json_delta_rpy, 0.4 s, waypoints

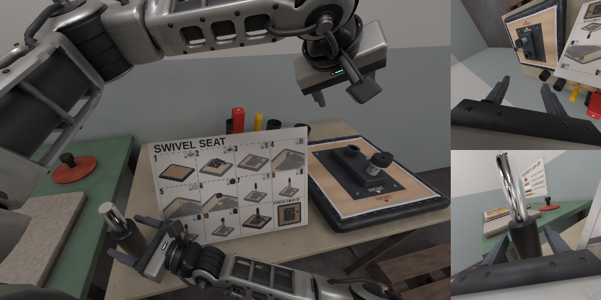R 225 303 845, 0 100 0, 100 0 0, 72. L 510 -88 1128, 57 -46 -68, 6 85 -53, 64. Base. Head 18 40. Camera 120 26 1267, 72 24 -65, 31 -95 0

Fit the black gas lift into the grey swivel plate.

{"right": {"position": {"x": 0.0, "y": 6.3, "z": 0.0}, "rotation": {"roll": -0.5, "pitch": -0.4, "yaw": -0.2}}, "left": {"position": {"x": -0.5, "y": -0.2, "z": -0.9}}, "base": {"forward": -0.3, "left": 0.1, "turn_left": 0.0}}
